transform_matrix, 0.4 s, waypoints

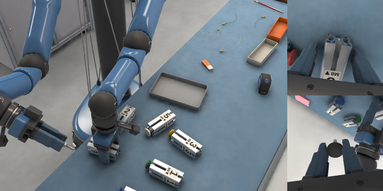R 751 -189 198, 36 78 -50, -85 6 -52, 28. L 682 -65 24, 0 0 -100, 87 -50 0, 64. Camera 1245 -43 870, -68 11 -73, 16 99 0
right matrix: 0.374 -0.853 0.364 0.751 -0.616 0.065 0.785 -0.189 -0.693 -0.518 -0.501 0.198; gripper: 0.028
left matrix: 0.496 0.868 -0.003 0.682 0.868 -0.496 0.001 -0.065 -0.001 -0.004 -1.000 0.024; gripper: 0.064

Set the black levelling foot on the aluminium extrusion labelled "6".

right matrix: 0.374 -0.853 0.364 0.752 -0.616 0.065 0.785 -0.190 -0.693 -0.518 -0.501 0.198; gripper: 0.000
left matrix: 0.496 0.868 -0.003 0.683 0.868 -0.496 0.001 -0.065 -0.001 -0.003 -1.000 0.025; gripper: 0.007
